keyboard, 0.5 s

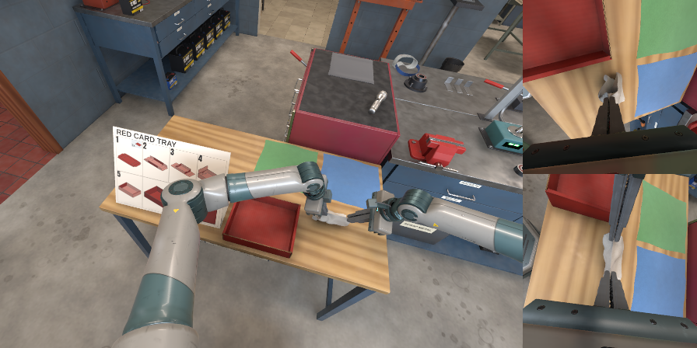R 389 753 420, -24 91 33, 26 -27 93, 3. L 291 754 446, 44 89 10, 26 -24 93, 2. Base. Camera 1650, 6 78 62, 100 -8 0

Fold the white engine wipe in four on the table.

R> a16 f49 s59 i13 l3 L> a15 f49 s58 i12 l4 x1
